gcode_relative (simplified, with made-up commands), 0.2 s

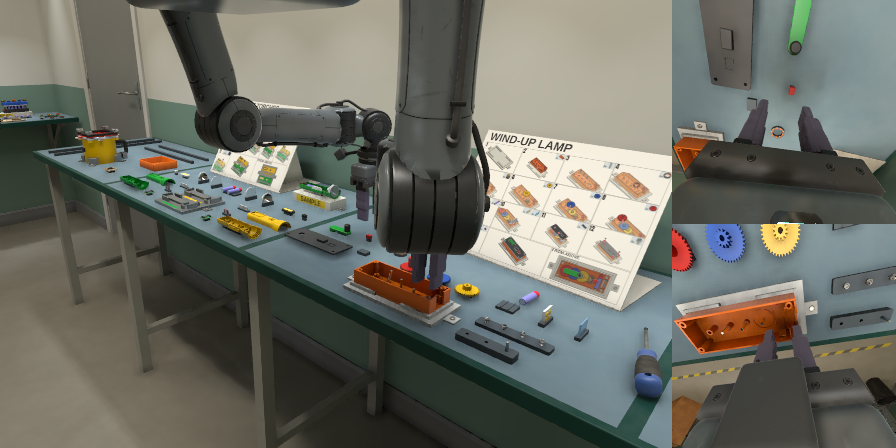R 300 -90 870, 0 0 -100, 0 -100 0, 26. L 482 198 881, 0 0 -100, 100 -1 0, 44. Base. Camera -362 -514 1245, 67 66 -34, 70 -71 0

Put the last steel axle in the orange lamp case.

T1 G91 G1 X-5.3 Y-40.7 Z0.3
